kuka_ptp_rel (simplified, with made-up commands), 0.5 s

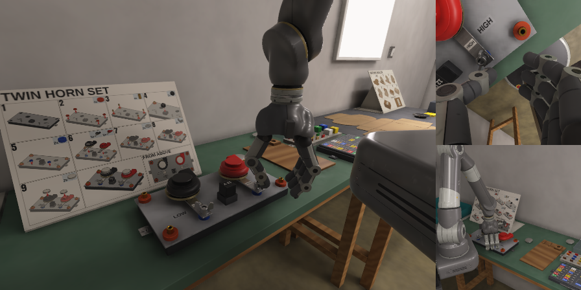R joints -65 18 -27 143 12 27 117, 310 198 77, 0 -2 -100, -21 -98 2, 38, tips 0 -31 175, 30 30 178, 0 31 178, -30 30 178. Torso joints 758. Camera -111 383 327, 93 -10 -36, -11 -99 0

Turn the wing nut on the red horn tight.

PTP_REL {A1 6.86, A2 2.31, A3 1.60, A4 -4.27, A5 -1.48, A6 1.82, A7 -10.19}
GRIP(40.6)
SET_thumb({thumb_x 0.0, thumb_y -1.1, thumb_z 0.0})
